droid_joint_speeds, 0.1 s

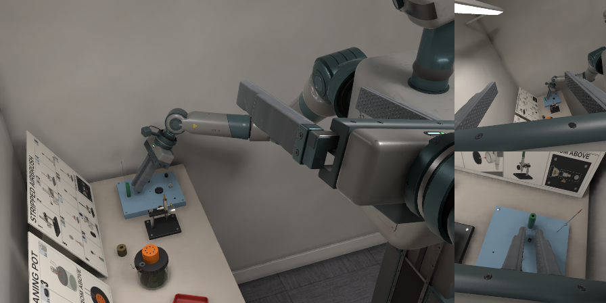R joints -8 41 24 86 -122 62 -30, 515 -652 54, 59 6 -81, 9 -100 -1, 19. L joints 101 71 -50 107 -23 65 -42, 418 239 842, 7 -98 -16, -97 -3 -24, 128. Torso joints 844. Base. Camera 629 604 1078, -26 -77 -59, -95 32 0

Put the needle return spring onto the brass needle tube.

[-0.01, -0.09, 0.07, 0.00, -0.06, -0.02, -0.09, 0.86, 0.01, -0.01, 0.00, -0.01, 0.00, 0.01, 0.01, 0.00, -0.006, 0.000, 0.000, 0.00]
